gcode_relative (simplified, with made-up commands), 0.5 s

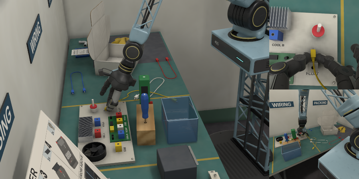R 734 37 43, 42 -9 -90, -21 -98 0, 8, tips 0 -19 175, 30 95 176, 0 12 178, -30 95 176. Base. Camera 1009 1405 893, -24 -84 -49, -95 30 -5

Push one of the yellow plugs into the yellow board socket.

G91 G1 X5.7 Y-1.0 Z13.6 A0.2 B1.0 C0.4 S0.3
M100 (thumb) 0.0 27.4 -18.2
M100 (index) 0.0 3.9 -2.5
M100 (middle) 0.0 -37.9 -33.6
M100 (ring) 0.0 3.9 -2.5
